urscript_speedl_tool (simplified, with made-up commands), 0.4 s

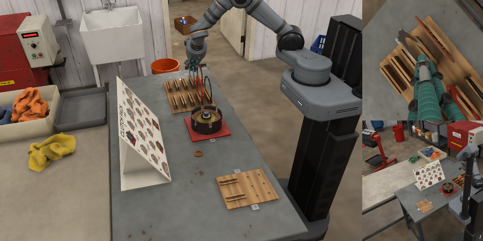R 21 746 1450, -10 87 49, 98 0 20, 7. Base. Camera 1753, -4 60 80, 100 6 0

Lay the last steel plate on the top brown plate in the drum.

speedl(in_tool([0.012, 0.000, -0.021, 0.00, 0.00, 0.00]), a=5)
rq_move(254)
set_base([0.000, 0.000, 0.000])
